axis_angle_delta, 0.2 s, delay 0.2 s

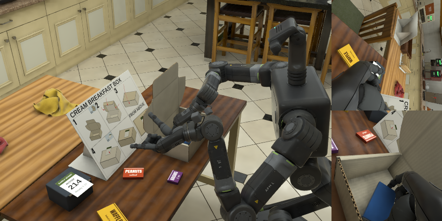R 470 -36 37, -1 8 -100, 96 28 2, 56, tips 15 -2 124, 15 92 125, 6 45 63, -11 43 56, -22 41 51. L 569 305 304, 91 -40 11, -38 -72 58, 72, tips 15 12 123, 16 -105 124, 6 -44 74, -10 -40 66, -22 -39 60. Base. Camera 360 1226 969, 12 -84 -53, -99 -14 -1

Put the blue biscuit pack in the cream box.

right position: 1.3 1.5 0.0; rotation: -0.01 0.00 -1.00 18.2; gripper: 4.1; thumb: 0.0 1.2 0.1; index: 0.0 -1.3 0.0; middle: 0.0 -0.1 0.1; ring: 0.0 0.0 0.0; little: 0.0 0.0 0.0
left position: 0.0 0.0 0.0; gripper: 7.2; thumb: 0.0 0.0 0.0; index: 0.0 0.0 0.0; middle: 0.0 0.0 0.1; ring: 0.0 0.0 0.0; little: 0.0 0.0 0.0
base: 0.0 0.0 0.0
